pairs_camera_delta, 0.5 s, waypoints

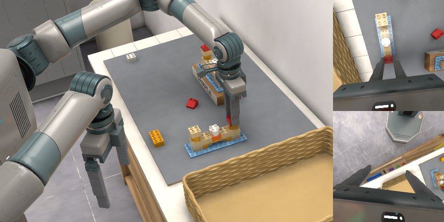R -120 161 1283, 12 78 61, 27 -62 74, 128. L 207 22 1734, 12 78 61, -31 -55 77, 30. Base. Camera 1931, -13 -78 -61

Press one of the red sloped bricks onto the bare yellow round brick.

R: position x=+0 y=-1 z=+0 rotation rx=+0.0 ry=+0.1 rz=-0.1 | L: position x=-1 y=-2 z=-2 rotation rx=+0.0 ry=+0.0 rz=-0.4 grip=-10 | base forward=+0 left=+1 turn_left=+0.0
